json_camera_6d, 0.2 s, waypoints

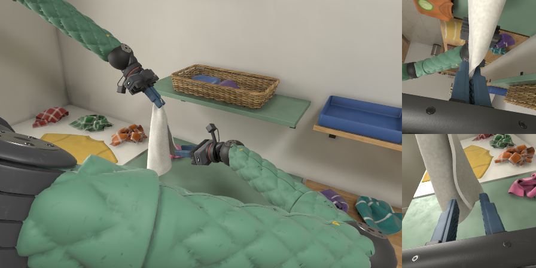R -70 60 1076, -84 -1 54, 50 -39 77, 30. L -138 -103 1000, 64 76 -3, 50 -38 78, 3. Base. Camera 1558, 3 -89 -46
{"right": {"position": [-0.070, 0.060, 1.076], "rotation": [-0.197, -0.922, -0.334, 0.501, -0.388, 0.774], "gripper": 0.030}, "left": {"position": [-0.138, -0.103, 1.000], "rotation": [-0.582, 0.518, 0.627, 0.498, -0.384, 0.778], "gripper": 0.003}, "base": [0.000, 0.000, 0.000]}

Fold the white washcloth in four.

{"right": {"position": [-0.081, 0.059, 1.082], "rotation": [-0.198, -0.920, -0.338, 0.508, -0.391, 0.768], "gripper": 0.030}, "left": {"position": [-0.138, -0.104, 1.000], "rotation": [-0.581, 0.518, 0.628, 0.499, -0.383, 0.777], "gripper": 0.000}, "base": [0.000, 0.000, 0.000]}
